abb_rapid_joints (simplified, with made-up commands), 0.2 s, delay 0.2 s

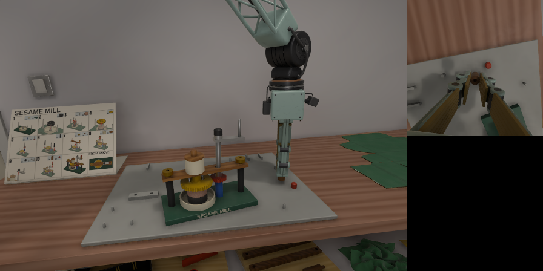R joints 62 54 77 0 48 47, 467 -830 61, 1 -1 -100, -94 33 -1, 21. Torso joints 160. Base. Camera -128 -547 372, 95 -7 -30, -10 -99 -6
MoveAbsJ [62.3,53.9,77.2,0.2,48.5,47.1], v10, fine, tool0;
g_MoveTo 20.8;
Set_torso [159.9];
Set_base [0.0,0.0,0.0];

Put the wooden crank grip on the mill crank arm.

MoveAbsJ [62.2,48.6,78.6,0.3,53.3,39.6], v300, fine, tool0;
g_MoveTo 17.2;
Set_base [0.0,0.1,0.0];
